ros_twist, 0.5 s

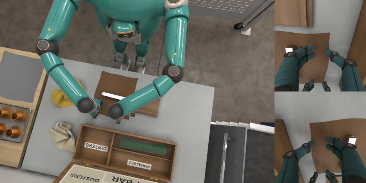R 570 -69 891, 0 0 -100, -100 2 0, 29, tips 0 -24 145, 12 22 147, -12 22 146. L 573 69 889, 1 0 -100, 100 -2 1, 29, tips 0 23 145, 12 -23 147, -12 -22 147. Base. Camera 578 163 1804, -16 -3 -99, -20 98 0

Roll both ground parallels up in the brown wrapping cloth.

right_twist: {linear: {x: -0.002, y: 0.001, z: -0.028}, angular: {x: 0.00, y: 0.00, z: -0.02}}
right_gripper: {position: 0.029}
right_thumb: {thumb_x: 0.000, thumb_y: 0.000, thumb_z: 0.000}
right_index: {index_x: 0.000, index_y: 0.000, index_z: 0.000}
right_middle: {middle_x: 0.000, middle_y: 0.000, middle_z: 0.000}
left_twist: {linear: {x: -0.003, y: -0.001, z: -0.026}, angular: {x: 0.00, y: 0.00, z: 0.00}}
left_gripper: {position: 0.029}
left_thumb: {thumb_x: 0.000, thumb_y: 0.000, thumb_z: 0.000}
left_index: {index_x: 0.000, index_y: 0.000, index_z: 0.000}
left_middle: {middle_x: 0.000, middle_y: 0.000, middle_z: 0.000}
cmd_vel: {linear: {x: 0.000, y: 0.000}, angular: {z: 0.000}}
